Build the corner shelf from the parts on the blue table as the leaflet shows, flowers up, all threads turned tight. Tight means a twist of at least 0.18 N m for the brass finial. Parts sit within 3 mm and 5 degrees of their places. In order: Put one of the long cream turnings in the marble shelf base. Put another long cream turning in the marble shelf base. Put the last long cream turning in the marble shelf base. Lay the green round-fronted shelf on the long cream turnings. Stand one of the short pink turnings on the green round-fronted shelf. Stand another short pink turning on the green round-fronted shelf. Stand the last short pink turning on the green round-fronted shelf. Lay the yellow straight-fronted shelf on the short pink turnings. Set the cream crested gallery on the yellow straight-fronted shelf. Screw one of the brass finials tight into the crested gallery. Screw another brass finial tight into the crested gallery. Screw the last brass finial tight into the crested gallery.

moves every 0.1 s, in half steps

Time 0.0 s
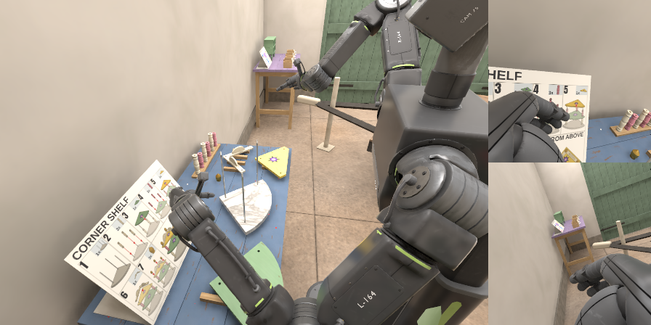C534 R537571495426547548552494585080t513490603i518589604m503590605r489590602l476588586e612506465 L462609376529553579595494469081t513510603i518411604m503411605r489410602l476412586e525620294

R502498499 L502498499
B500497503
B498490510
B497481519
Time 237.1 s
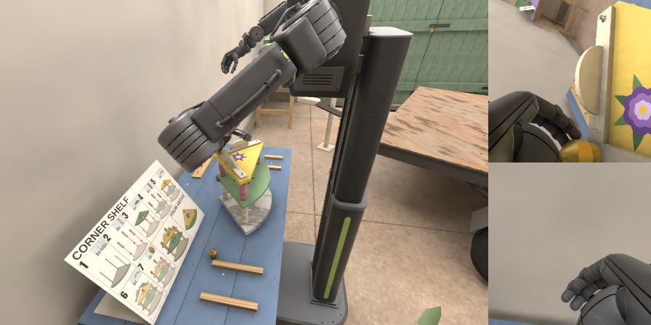C534 R478565541475584452411500546030t513518604i517561605m503560605r490561602l476562592e575493553 L473612445457590505489500401025t513480605i520443605m505443605r492466555l482467550e474554348

Li500505500m500504501
Lt500495499i500502500m500501500
Lt501482495i499507497m500506497r500499498l500500499
Lt503472490i498512495m499511494r500500497l500500498
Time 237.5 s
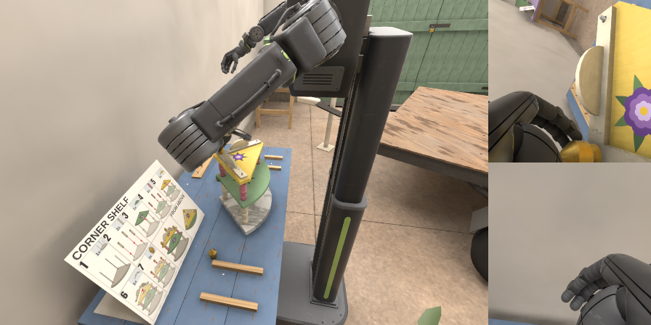C534 R478566542475584452411500546030t513518604i517561605m503560605r490561602l476562592e575493553 L473612445457590505489500401024t512481604i520445606m505445605r492466555l482467550e474554349

Lt504469488i498515494m499513494l501500498
Lr500500498l501500498
Lr500500498l501500498
Li498515495r500500498
Lr500500498l500500498
hold
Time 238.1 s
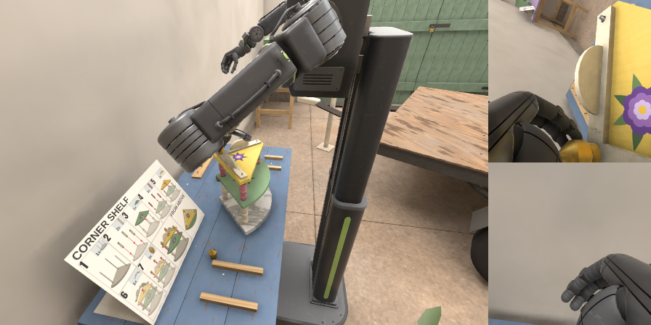C534 R478565541475584452411500546030t513518604i517561605m503560605r490561602l476562592e575493553 L473613445457590505489500401020t512478604i521446605m505445604r492466550l482467546e474554349

Lr500500498l500500498
L504498499500502500500
L503498497500514500500
L503498497500530500500m500513494r500499499l500499499
L502498495500542500500
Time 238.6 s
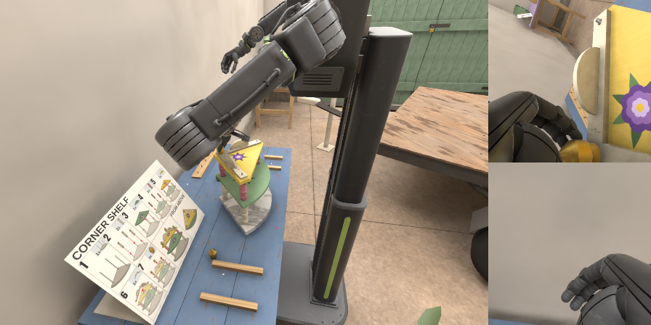C534 R478565541475584452411500546030t513518604i517561605m503560605r490561602l476562592e575493553 L473613445458590508482500402020t513478604i520446605m505445605r492466549l482467544e473552348

L502498495500548500500
L502498495500550500500
L502498495500550500500t503471488r499499499l500499499e453416528
L503498497500550500500
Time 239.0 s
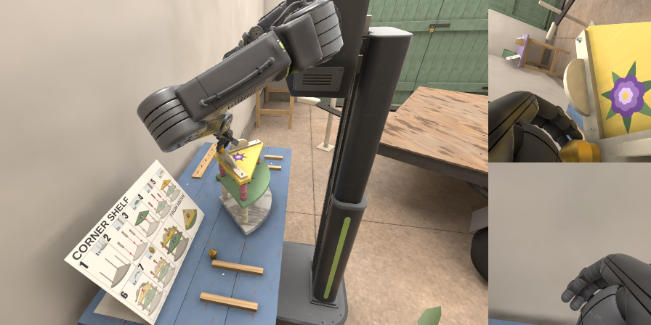C534 R478565541475584452411500546030t513518604i517561605m503560605r490561602l476562592e575492553 L473613444462590519454500411020t513478604i520446605m505446604r492465548l482466544e467541350

L503498497500550500500
L503498497499550498500
L501498497499550498500
L499498498498550501500
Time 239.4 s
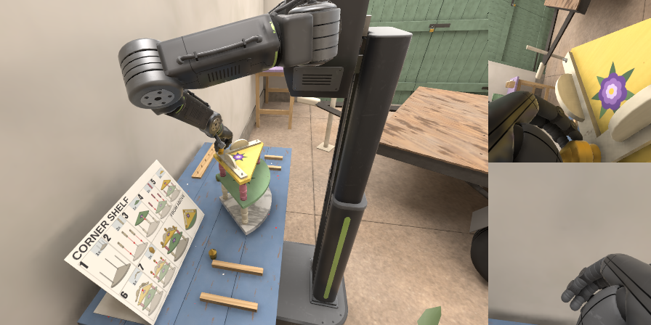C534 R477565541476585453411500546030t513518604i517561605m503560605r490561602l476562592e575492553 L473613444469590530430501428020t513479604i520447605m505446604r491465547l482465543e458523362

L499496498498550501500e481412605
L499498496498550501500e492448577
L500498496497552499500t500470488m500511495r500499499e497474550
L500500494496552500500
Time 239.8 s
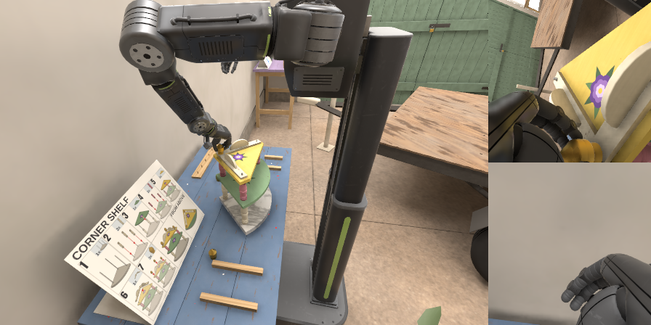C534 R478565541475584452411500546030t513518604i517561605m503560605r490561602l476562592e575492553 L473612444479590538413500451020t516478604i521446605m505446605r491465547l482465543e456512375

L500500496498550501500e499494539
L500500496498536501500t498471488i497515494
L503500497
hold
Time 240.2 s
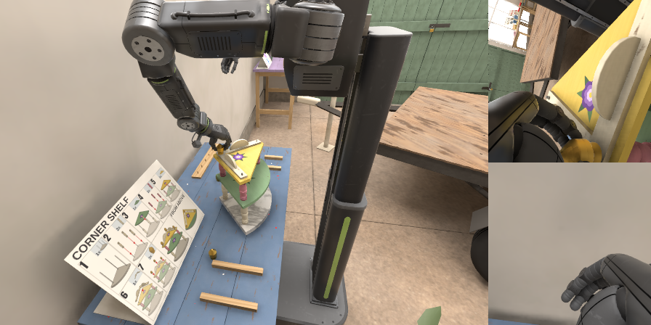C534 R478566542475584452411500546030t513518604i517561605m503560605r490561602l476562592e575492553 L473612444487591541404499472020t515478604i520445605m506446605r491464547l482465543e456510380

hold
L503500497500502500500
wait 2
Lt498484495i499509497m500507497
Lt500498500i500501500m500501500
Lt500501500i500499500m500499500
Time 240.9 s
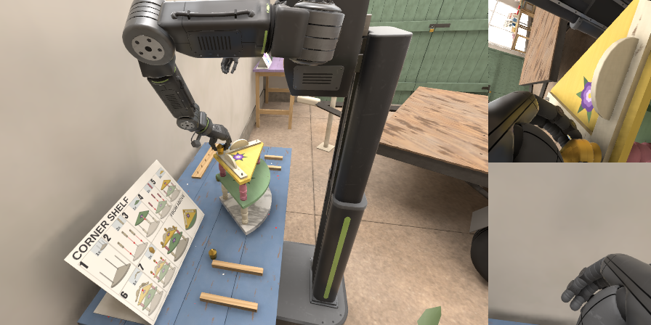C534 R478565541475584452411500546030t513518604i517561605m503560605r490561602l476562592e575492553 L473612444488591540404499473021t515478604i520445605m506445605r491464547l482465543e456510381

Lt500501500i500498500m500498500
Lt500501500i500498500m500498500
Lt500502500i500497500m500498500
Lt499505500i500495500m500494500r500500501l500500501
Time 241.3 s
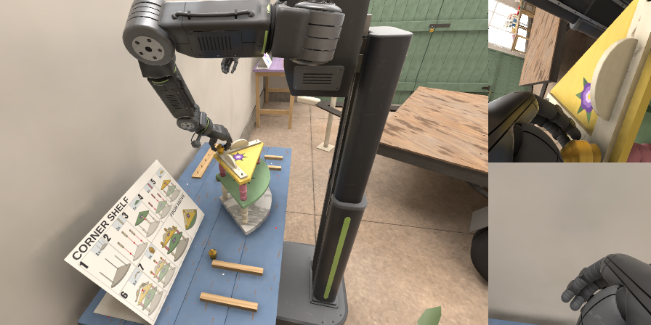C534 R478565541475584452411500546030t513518604i517561605m503560605r490561602l476562592e575492553 L473613444488591540404499473026t515481604i520443605m506443605r491464547l482465543e456511381

Lt498504500i500495500r500502505l500502504
Lt498502500r500501504l500501503
Lr500501506l501502505
hold
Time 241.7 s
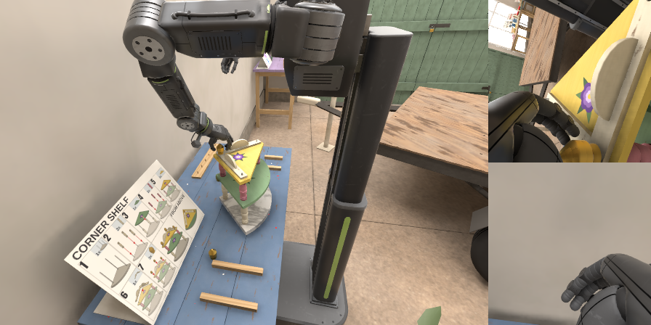C534 R478565541475584452411500546030t513518604i517561605m503560605r490561602l476562592e575492553 L473613444488591540404499473034t513484604i520438605m506437605r491466552l482467547e456511381

Lr500501504l501501503
Lr500500502
Ll500500501
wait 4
L501498497500498500500
L502498499500492496500
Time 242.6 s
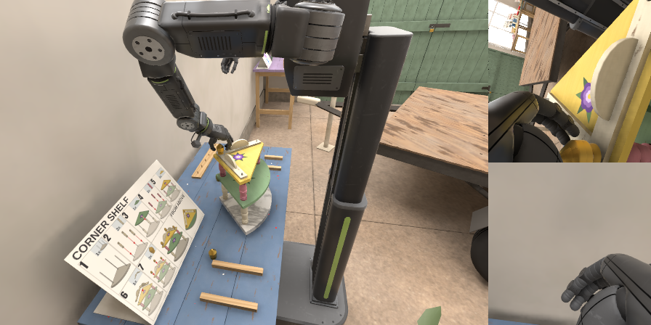C534 R478565541475584452411500546030t513518604i517561605m503560605r490561602l476562592e575492553 L473613444488591540404499473034t513484604i520438605m506437605r491466555l482467550e456511381

L502498499501482491500
L501498497501474487500
L501498497500466483500
L501498497499462481500
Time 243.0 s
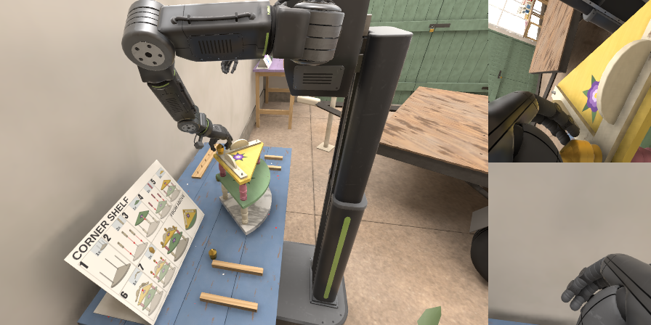C534 R478565541475584452411500546030t513518604i517561605m503560605r490561602l476562592e575492553 L473612444489591539409506460034t513484604i520438605m506437605r491466555l482467550e456513377

L501500497499458481500
L501500497501456478500
L501498497501456478500
L501498497501456478500
